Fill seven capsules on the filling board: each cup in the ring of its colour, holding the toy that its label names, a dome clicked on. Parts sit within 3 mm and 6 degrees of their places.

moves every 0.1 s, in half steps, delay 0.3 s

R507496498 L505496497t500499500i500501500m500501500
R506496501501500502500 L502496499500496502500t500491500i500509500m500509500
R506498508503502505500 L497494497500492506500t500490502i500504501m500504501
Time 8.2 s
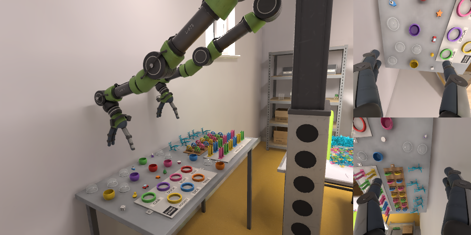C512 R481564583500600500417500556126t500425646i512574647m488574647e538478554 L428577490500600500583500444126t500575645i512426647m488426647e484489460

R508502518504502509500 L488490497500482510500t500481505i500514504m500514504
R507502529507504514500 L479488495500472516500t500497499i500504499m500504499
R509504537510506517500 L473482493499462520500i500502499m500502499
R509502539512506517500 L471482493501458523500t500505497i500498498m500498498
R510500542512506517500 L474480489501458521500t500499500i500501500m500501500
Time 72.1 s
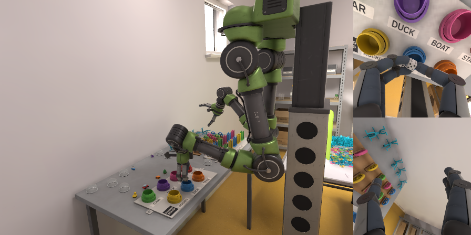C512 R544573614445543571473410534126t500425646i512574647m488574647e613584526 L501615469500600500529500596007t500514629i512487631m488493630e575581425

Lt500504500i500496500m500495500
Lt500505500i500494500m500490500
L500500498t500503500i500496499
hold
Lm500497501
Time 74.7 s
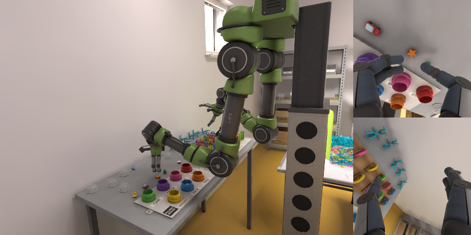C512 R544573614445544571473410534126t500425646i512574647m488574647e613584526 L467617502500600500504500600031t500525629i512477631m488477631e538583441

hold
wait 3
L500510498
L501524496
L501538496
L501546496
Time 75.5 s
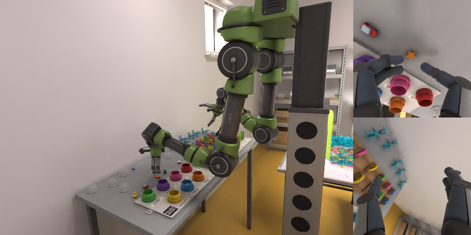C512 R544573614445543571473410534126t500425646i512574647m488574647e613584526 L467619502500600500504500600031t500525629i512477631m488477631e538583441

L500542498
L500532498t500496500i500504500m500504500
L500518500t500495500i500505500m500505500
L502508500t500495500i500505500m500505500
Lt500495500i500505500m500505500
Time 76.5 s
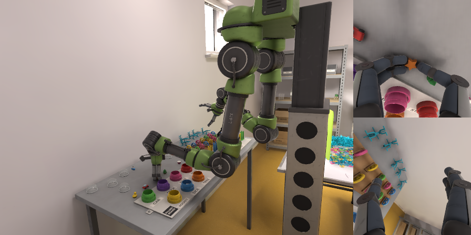C512 R544573614445543571473410534126t500425646i512574647m488574647e613584526 L467629502500600500504500600018t500518629i512483631m488483631e540583440

Lt500497498i500503498m500502498
hold
Li500504498m500503498
Lm500503499
hold
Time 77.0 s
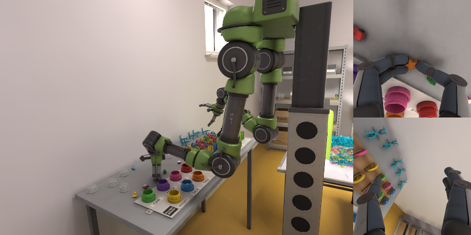C512 R544573614445544571473410534126t500425646i512574647m488574647e613584526 L467629502500600500504500600015t500516629i512484631m488485631e540583440

hold
L502482499
L506460500
L521430507
L544414515
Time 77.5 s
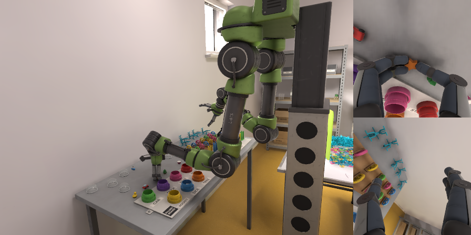C512 R544573614445543571473410534126t500425646i512574647m488574647e613584526 L467629502500600500504500600014t500516629i512484631m488485631e540583440

L578422528
L604444536
L623472543
L629490544
L621504543
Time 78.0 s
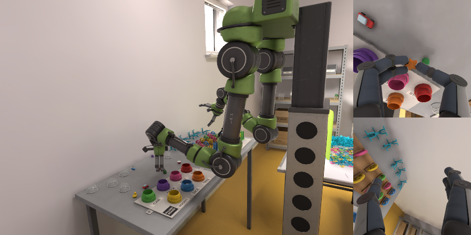C512 R544573614445543571473410534126t500425646i512574647m488574647e613584526 L473616504499600500504500600014t500516629i512484631m488485631e542583440

L604514536
L574526525
L544532513i500503499m500502499
L519526505t500499500i500501500m500501500
Lt500501500i500499500m500499500
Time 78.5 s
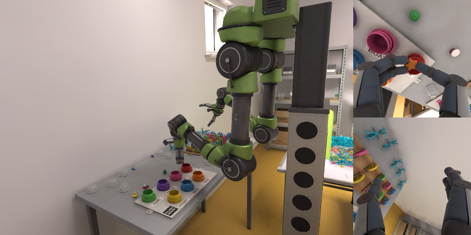C512 R544573614445543571473410534126t500425646i512574647m488574647e613584526 L498613514499600500504500600014t500516629i512484631m488485631e551584434

L502506499t500502500i500498500m500498500
L500504498t500504500i500496500m500496500
Lt500505500i500495500m500495500
Lt500505500i500495500m500494500
hold
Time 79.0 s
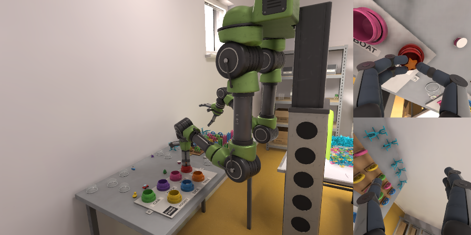C512 R544573614445544571473410534126t500425646i512574647m488574647e613584526 L504618516500600500504500600017t500517629i512483631m488484631e553584431

hold
hold
hold
hold
hold
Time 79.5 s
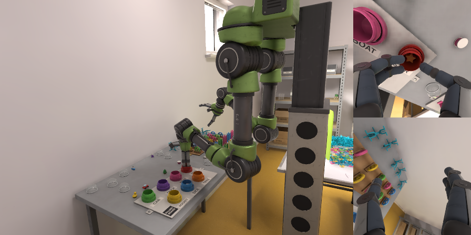C512 R544573614445543571473410534126t500425646i512574647m488574647e613584526 L504618515500600500504500600028t500523629i512478631m488478631e554584431

hold
L500500498
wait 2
L500486500i500501499m500501499
L495476505t500497499i500503499m500503499
L477468527500498500500t500497500i500504499m500504499
L455472549500494500500t500499500i500501500m500501500
L433480572500492500500t500497499i500502499m500502499
L419490587500488500500t500500501i500501500m500501500
L412494596500488500500t500498499i500502499m500502499
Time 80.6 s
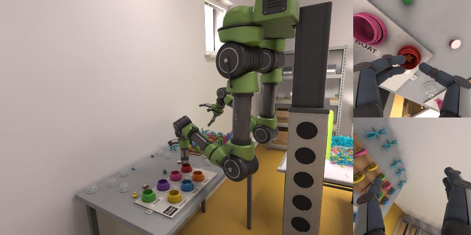C512 R544573614445543571473410534126t500425646i512574647m488574647e613584526 L502615518500600500504500600024t500521629i512480630m488480630e552584433

L412496598500486500500t500499501i500501501m500502501
L412496598502484500500t500498499i500501500m500501500
L412498598502484500500t500499501i500501501m500501501
L410498597501484502500
L410498597501484502500
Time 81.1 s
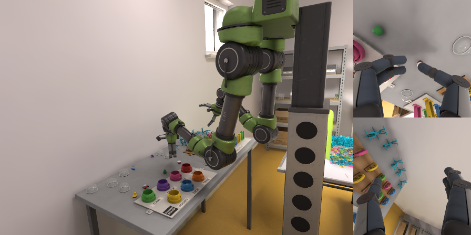C512 R544573614445544571473410534126t500425646i512574647m488574647e613584526 L484613537501600499495501600020t500519629i512482630m488482630e537581452

L410498597501484502500
L412500596502486500500
L419506587502488500500
L430512575501492502500
L452522552501494502500
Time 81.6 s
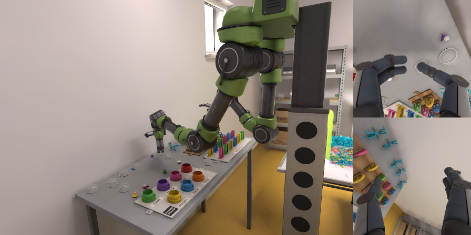C512 R544573614445544571473410534126t500425646i512574647m488574647e614584526 L464613558501600499483501599019t500519630i512483631m488483631e522571472

L472526530
L489524512
L495514503
hold
hold
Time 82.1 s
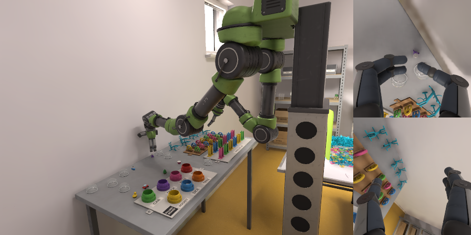C512 R544573614445544571473410534126t500425646i512574647m488574647e614584525 L452617572500600499478501598019t500519630i512483631m488483631e510556486

L500500498
hold
hold
hold
L505506503
L509516506
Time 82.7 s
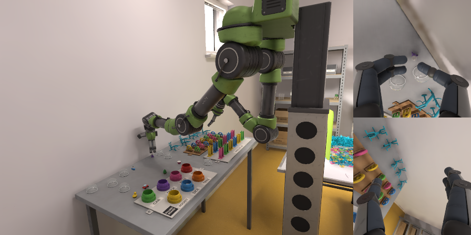C512 R544573614445544571473410534126t500425646i512574647m488574647e614584525 L452619572500600500478500598019t500519630i512483631m488483631e509555487

L511530507
L507538504
L504538501
L502528499t500496500i500504500m500504500
L500516498t500495500i500505500m500505500
L500508498t500495500i500505500m500505500
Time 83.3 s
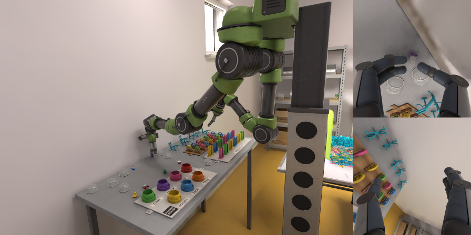C512 R544573614445544571473410534126t500425646i512574647m488574647e614584525 L453623573500600500478500598019t500519630i512483631m488483631e509554488

Lt500495500i500505500m500505500
Lt500495500i500505500m500505500
Lt500495500i500505500m500505500
Lt500500499i500500499m500505500
Lt500501499m500505500
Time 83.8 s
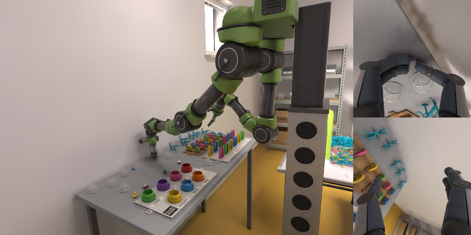C512 R544573614445543571473410534126t500425646i512574647m488574647e614584525 L453628574500600500478500598009t500513630i512488631m488488631e509552489

Lt500497498i500503498m500501499
hold
hold
hold
hold
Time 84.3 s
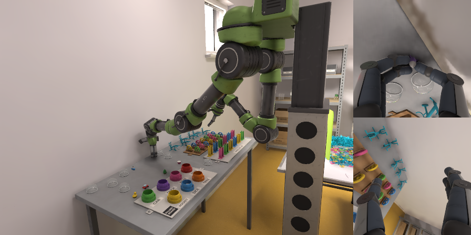C512 R544573614445544571473410534126t500425646i512574647m488574647e614584525 L453628574500600500478500598003t500511629i512488631m488494630e509552489

L503498497
hold
hold
hold
L501480496
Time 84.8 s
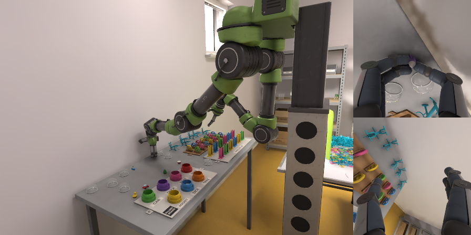C512 R544573614445544571473410534126t500425646i512574647m488574647e614584525 L453628574500600500478500598003t500511629i512488631m488493630e509552489

L502458492
L505430479
L513416456500502500500
L523424425
L532444397500504500500
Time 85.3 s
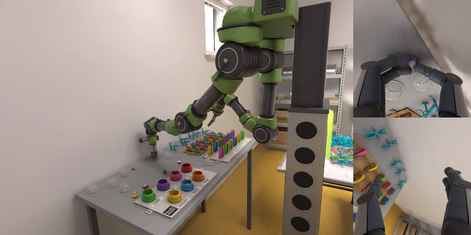C512 R544573614445544571473410534126t500425646i512574647m488574647e614584525 L453625573500600500478500598003t500510629i512488631m488493630e509554488

L537468377
L539486369499504498500
L540496366499504498500
L540500366498504500500
L540500366498504500500
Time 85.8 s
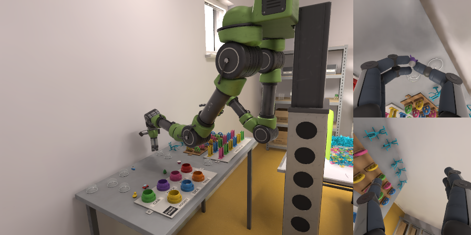C512 R544573614444543571473410534126t500425646i512574647m488574647e614584525 L459611555499600501480499598003t500510629i512488631m488493630e520570470

L542500366498504500500
L541500368499504498500
L539502368498506500500
L539502368
L540500366498506500500
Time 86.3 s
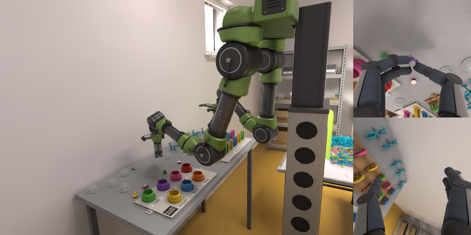C512 R544573614444543571473410534126t500425646i512574647m488574647e614584526 L466611530499600501482499598003t500510629i512488631m488493630e530579455

L541500368
L541500368500504498500
L541500370498504500500
L541500368498504500500
L541500370498504500500
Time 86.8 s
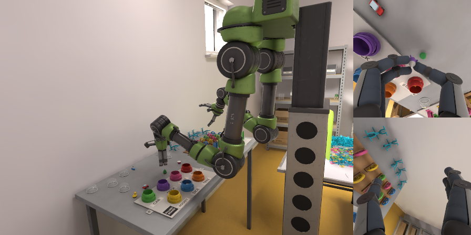C512 R544573614444543571473410534126t500425646i512574647m488574647e613584526 L475611499500600500486500599003t500510629i512488631m488493630e548584435

L541500370
L539502369498504500500
L538506371498504500500
L535514385
L530522404
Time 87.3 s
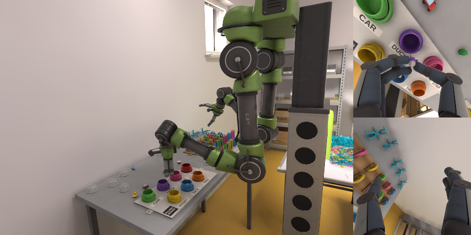C512 R544573614444543571473410534126t500425646i512574647m488574647e613584526 L483611474500600501489499599003t500510629i512488631m488493630e563583430

L520532437
L511536466t500499500
L503528486i500501500
L501516496t500501500i500499500m500499500
L500506498t500502500i500498500m500497500
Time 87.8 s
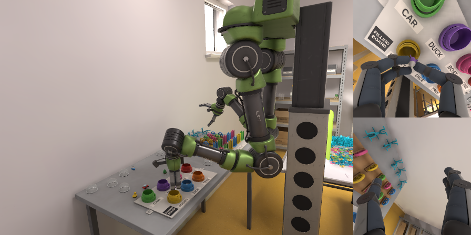C512 R544573614445543571473410534126t500425646i512574647m488574647e613584526 L490614451500600500490499600003t500510629i512488631m488493630e575581434

L502504500t500504499i500496499m500496500
Lt500505499i500495499m500495500
Lm500494501
L500500498t500503500i500499500
Li500501500m500496500
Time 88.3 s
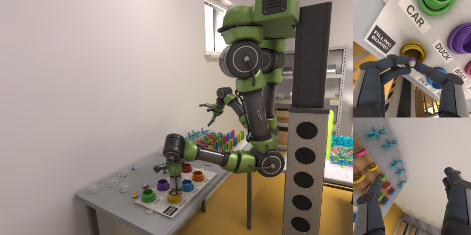C512 R544573614445543571473410534126t500425646i512574647m488574647e613584526 L490618449500600500490500600009t500513629i512485631m488490630e576581434

Lm500498500
hold
hold
hold
L502500500
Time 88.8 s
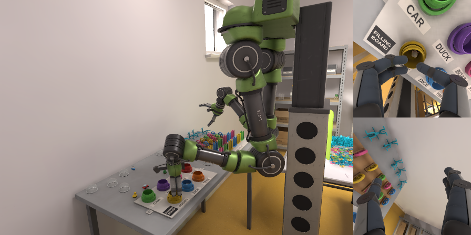C512 R544573614445543571473410534126t500425646i512574647m488574647e613584526 L490618450500600500490500600016t500517629i512484631m488485630e576581434

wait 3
L500488500t500504500i500496500m500495500
L495478503t500505500i500495500
L475470517500496500500
L454472534500488500500
L429480552500478500500m500499500
L414488565502468500500
L406494571502462500500
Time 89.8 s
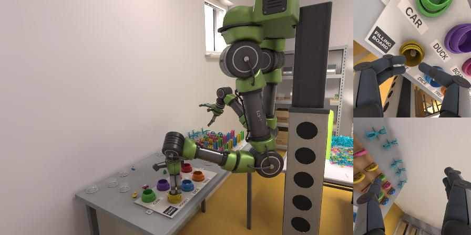C512 R544573614445543571473410534126t500425646i512574647m488574647e613584526 L489616450500600500490500599024t500521629i512480631m488480630e574581433

L406498571502460500500
L406500571501458502500
L406502569501460502500
L414506565501466502500
L426512556500474502500
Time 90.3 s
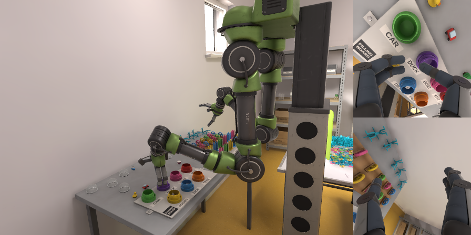C512 R544573614445544571473410534126t500425646i512574647m488574647e613584526 L471613464501600500468501595026t500522629i512479631m488480631e557584432

L449522539500484502500
L469526523
L487522509
L498514501
hold
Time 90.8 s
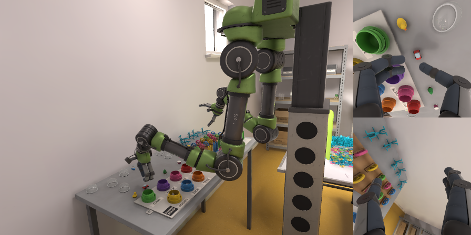C512 R544573614445544571473410534126t500425646i512574647m488574647e613584526 L454616477501600500447501585026t500522629i512479631m488479631e542584437

hold
hold
hold
L501510502500502500500
L503522503500504500500
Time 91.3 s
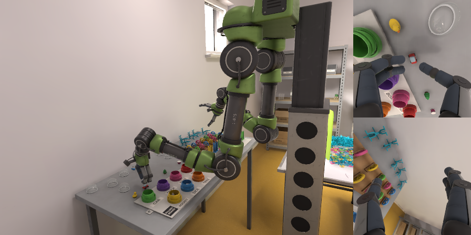C512 R544573614445543571473410534126t500425646i512574647m488574647e613584526 L452619478500600500446500584026t500522629i512479631m488479631e541583437

L503538505500506500500
L501544502500506500500
L502542500
L502532499t500496500i500504500m500504500
L502520499i500505500m500505500
Lt500495500i500505500m500505500
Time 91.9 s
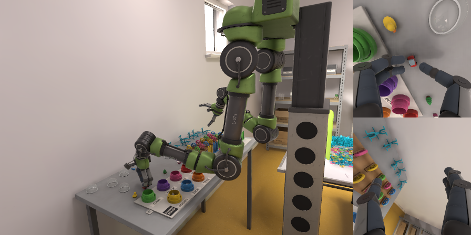C512 R544573614445543571473410534126t500425646i512574647m488574647e613584526 L452624479500600499449501586026t500522629i512479631m488479631e542584437

Lt500495500i500505500m500505500
Lt500496500i500505500m500505500
L500502498t500496501i500505500m500505500
Lt500496501i500505500m500505500
Lt500501501i500505500m500501500
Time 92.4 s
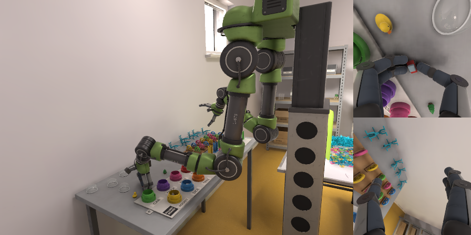C512 R544573614445543571473410534126t500425646i512574647m488574647e613584526 L452629479500600500449500586016t500517629i512484631m488485630e542584437

L502502499i500505500m500499500
Li500506499
Li500506499
Lt500498500i500501499m500503499
Lt500497498i500501498m500504498
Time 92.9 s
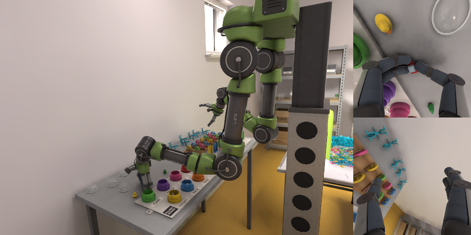C512 R544573614445543571473410534126t500425646i512574647m488574647e613584526 L452629479500600500449500586008t500514629i512490631m488488631e542584437

hold
Lt500497499
Lt500498500m500503499
hold
hold
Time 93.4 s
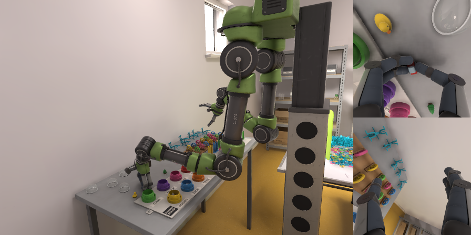C512 R544573614445544571473410534126t500425646i512574647m488574647e613584526 L452629479500600500449500586006t500513628i512493630m488488630e542584437

L502486499t500497499i500501500
L503468497500502500500
L503440486502512500500t500498499
L506422475502524500500i500501500
L512424453500534500500
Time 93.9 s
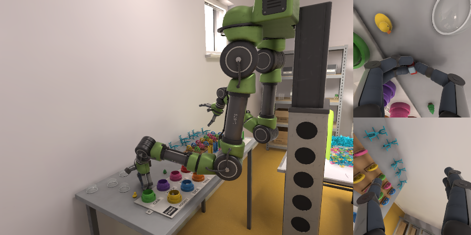C512 R544573614445543571473410534126t500425646i512574647m488574647e613584526 L452629479500600500449500586006t500513629i512493630m488488631e542584436

L518440436500540500500
L522464421500542500500
L524484413500542500500t500497499m500504498
L523502415500536500500
L521514423499530498500
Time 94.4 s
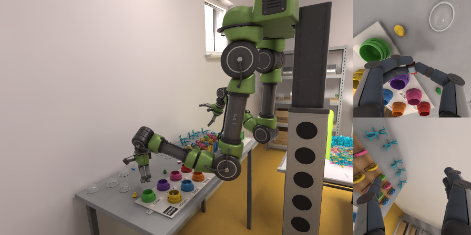C512 R544573614445543571473410534126t500425646i512574647m488574647e613584526 L454614471500600500468500595005t500513629i512493630m488488631e541583435

L516524444499520498500t500498499
L511526466t500499499m500502499
L506522485t500499500i500501500m500501500
L503512495t500501500i500499500m500499500
L502506499t500502500i500497500m500498500
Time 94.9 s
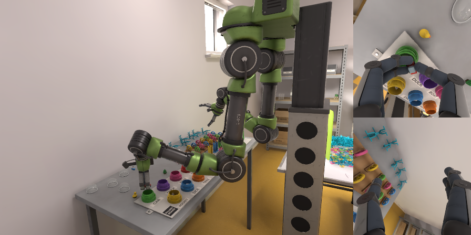C512 R544573614445543571473410534126t500425646i512574647m488574647e613584526 L458615456500600500490500599005t500513629i512493630m488488631e543584434

L502504499t500503500i500496500m500496500
Lt500505500i500495500m500495500
Lt500505500i500491500
Lt500503500i500492500
hold
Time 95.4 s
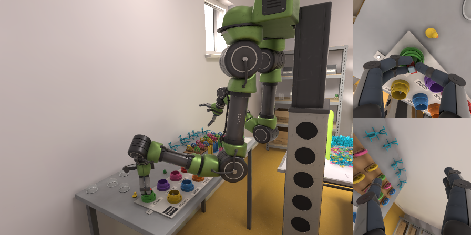C512 R544573614445543571473410534126t500425646i512574647m488574647e613584526 L459618454500600500491500600009t500515629i512491630m488486631e544584434

hold
hold
hold
L500488500t500502500i500498500m500498499
L495478503t500506500i500494500m500494499
